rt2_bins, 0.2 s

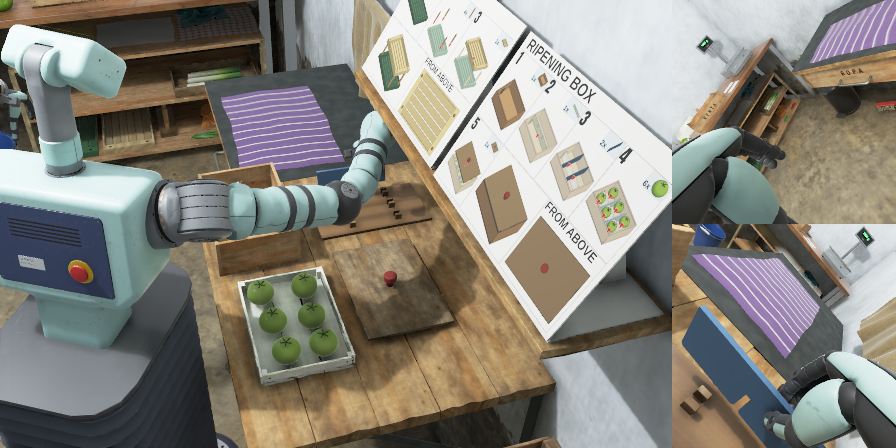R 640 -399 94, 0 -1 -100, 87 50 0, 1, tips 15 34 103, 18 48 103, 4 47 101. L 396 363 257, 0 -1 -100, -100 -9 0, 81, tips 12 8 104, 18 -87 105, 3 -87 106. Base. Camera -846 -709 1149, 75 19 -63, 24 -97 0

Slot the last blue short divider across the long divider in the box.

0 112 155 147 128 128 128 255 128 128 128 128 128 128 128 128 128 128 128 128 128 128 128 0 128 128 128 128 128 128 128 128 128 128 128 128
